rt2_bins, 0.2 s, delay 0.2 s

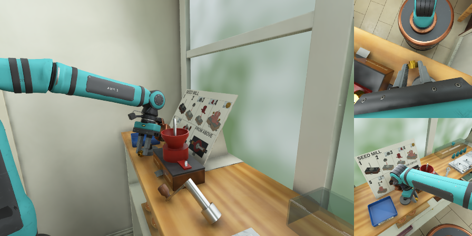R 456 110 33, -33 -23 -91, -59 81 1, 27. Camera 328 -614 334, 36 91 -22, 93 -38 -3

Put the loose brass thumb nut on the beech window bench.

0 128 127 130 146 103 127 220
